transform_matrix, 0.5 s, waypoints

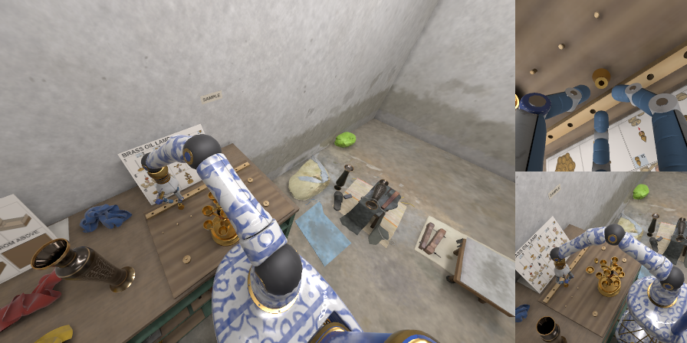R 613 140 103, -1 0 -100, 92 39 -1, 29, tips 0 -23 147, 19 11 147, -20 12 147. Base. Camera 3 104 826, 53 -40 -75, -60 -80 0
matrix: -0.394 0.919 -0.009 0.613 0.919 0.394 -0.001 0.140 0.002 -0.008 -1.000 0.103; gripper: 0.029; thumb: 0.000 -0.023 0.147; index: 0.019 0.011 0.147; middle: -0.020 0.012 0.147
base: 0.000 0.000 0.000

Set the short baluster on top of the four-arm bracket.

matrix: -0.394 0.919 -0.006 0.613 0.919 0.394 -0.001 0.141 0.002 -0.006 -1.000 0.048; gripper: 0.030; index: 0.020 0.012 0.147
